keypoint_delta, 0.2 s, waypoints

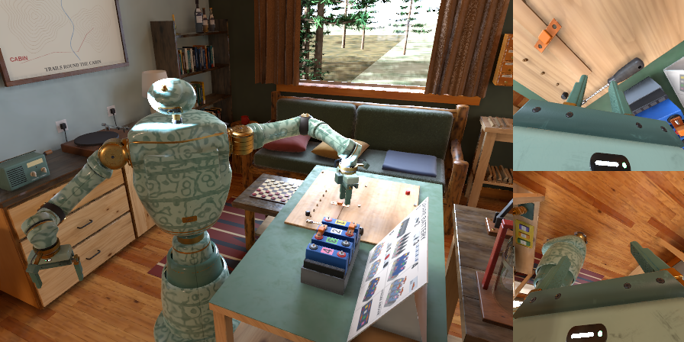R -642 753 851, -3 100 9, -97 0 -26, 110. L 342 678 1209, 0 100 0, 17 0 -99, 40. Base. Camera 802, -1 41 91, 100 2 0

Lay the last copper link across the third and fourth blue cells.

R500499499499501502499500502 L515555625466500504534500496 B500500500
